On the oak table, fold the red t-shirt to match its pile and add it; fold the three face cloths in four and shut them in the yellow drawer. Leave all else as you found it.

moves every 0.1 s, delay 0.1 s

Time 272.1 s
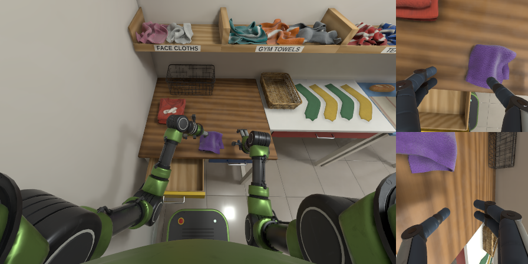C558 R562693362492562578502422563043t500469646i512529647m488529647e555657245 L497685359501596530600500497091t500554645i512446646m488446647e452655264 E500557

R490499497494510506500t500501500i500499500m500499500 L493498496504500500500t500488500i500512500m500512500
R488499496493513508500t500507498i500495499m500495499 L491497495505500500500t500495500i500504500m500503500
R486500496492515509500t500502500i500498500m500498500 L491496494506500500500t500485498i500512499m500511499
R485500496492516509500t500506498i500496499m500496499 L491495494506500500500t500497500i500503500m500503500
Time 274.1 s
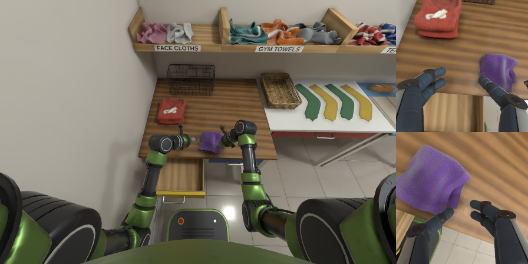C558 R542697356505593538587477544030t500476646i512523647m488523647e555656257 L482677351502580560600500497060t500539646i512462647m488462647e443657238 E500557

R489505496492516508500 L490493493508500500500
R488506495492517506500 L490492492509500500500
R487506495492518505500 L490491492509500499500
R487507494492518504500 L489491491510500499500
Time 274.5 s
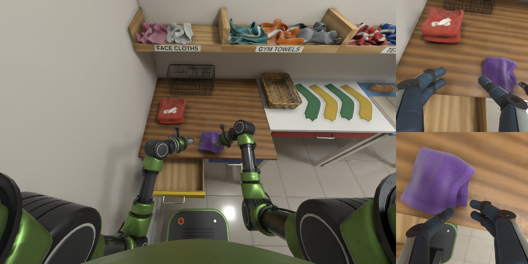C558 R538699354502596527596490528030t500476646i512523647m488523647e555656258 L479674349502575567600500497060t500539646i512462647m488462647e442657231 E500557

R487507494492518504500 L488489491510499500500
R488509495493518503500 L489489492510499500500
R488511495493518503500 L490490492510500500500
R490513496492518503500 L491492493510500500500
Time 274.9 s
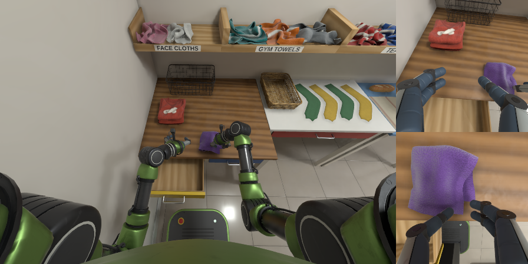C557 R532699355502598517600496507030t500476646i512523647m488523647e553653261 L473668349502566575600500498060t500539646i512462647m488462647e440652225 E500557

R493514496492517504500 L493493494510500500500
R495516498494515503500 L496495496509500500500
R498518498496511502500 L498497497507500500500
R499519499498507501500 L499498498
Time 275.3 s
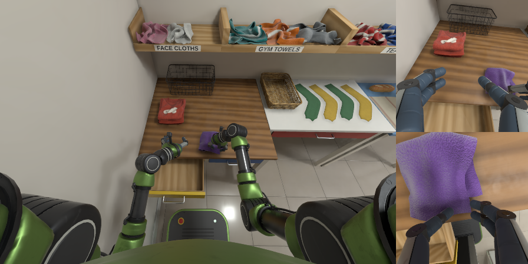C557 R529704354501600507599500486030t500476646i512523647m488523647e553653261 L471665348502557582600500498060t500539646i512462647m488462647e440650218 E500557

R500517499499503501500
R500512499
hold
hold
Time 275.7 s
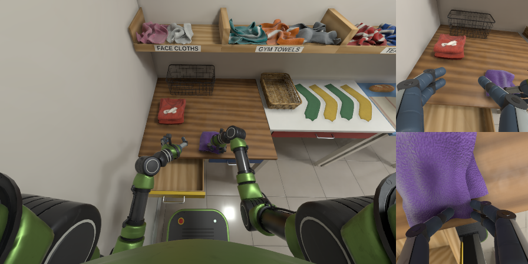C557 R528709354499600506598502480029t500477645i512523647m488523647e553653262 L471664347502554584600500498060t500539646i512462647m488462647e440650217 E500557

Rt500498501
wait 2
Rt500497502
hold
L501500501
Rt500497502
L501500501
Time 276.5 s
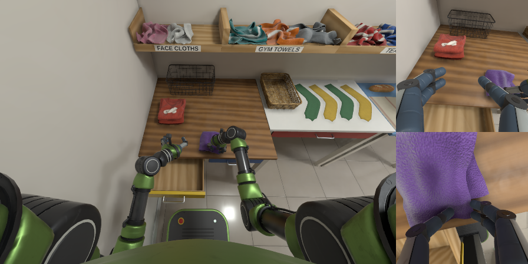C557 R527713354499600506598502481029t500477645i512523647m488523647e553657261 L470669346501554584600500499060t500539646i512462647m488462647e440654216 E500557

hold
Rt500496502
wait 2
Rt500504501i500494500m500494500
Rt500504500
Rt500505500i500494499m500494499
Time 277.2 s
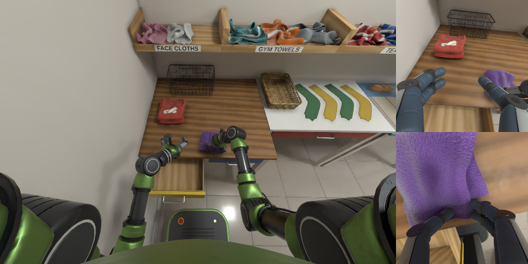C557 R527713354499600506598503481026t500478646i512521647m488521647e553657261 L470669347501554584600500499060t500539646i512462647m488462647e440654216 E500557

Rt500499500i500493499m500494499
Ri500494499m500494499
Ri500495500m500495500
Ri500495500m500496500
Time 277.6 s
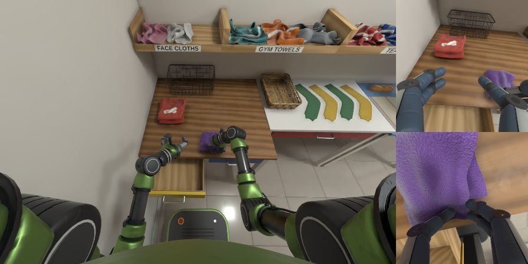C557 R528709355499600506598502480019t500478645i512514646m488514646e553653262 L471665348502554584600500498060t500539646i512462647m488462647e440650218 E500557

Rt500498501i500495500m500495500
Ri500494500m500495500
Ri500494500m500495500
Ri500494500m500494500
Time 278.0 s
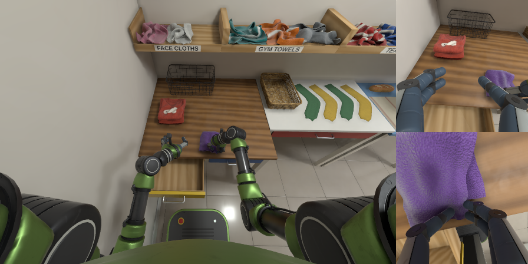C557 R527714354499600506598502481016t500478645i512510647m488511647e553657261 L470669346501554584600500499060t500539646i512462647m488462647e440654216 E500557

Ri500493499m500493499
Rt500498501i500492499m500493499
Rm500493499
Rm500494500
